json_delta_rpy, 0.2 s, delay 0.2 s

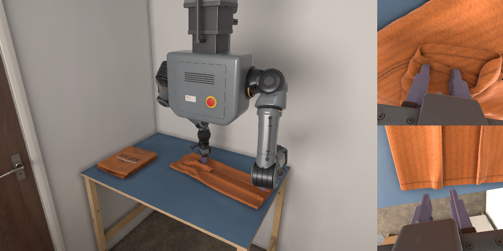R 233 -211 92, 0 0 -100, 100 0 0, 30. L 379 243 26, 0 1 -100, -71 -71 -1, 34. Base. Camera -930 -501 892, 78 51 -37, 54 -84 -1

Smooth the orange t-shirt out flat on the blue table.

{"left": {"position": {"x": -0.1, "y": 0.2, "z": -1.2}}}
